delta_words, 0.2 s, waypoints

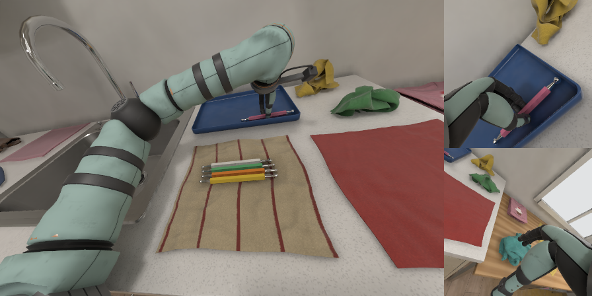R 401 73 -52, 0 100 0, 50 0 87, 81, tips 13 -10 103, 18 89 104, 3 90 105. L 89 231 408, 0 100 0, -2 0 -100, 9, tips 12 -27 105, 18 -49 106, 4 -50 106. Base. Head 32 20. Camera 1158, -13 63 77, 98 21 0

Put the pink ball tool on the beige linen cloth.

R right 0 L up 2 away 1 close 9t501492498i499505498m500502499 B500500500 E499501
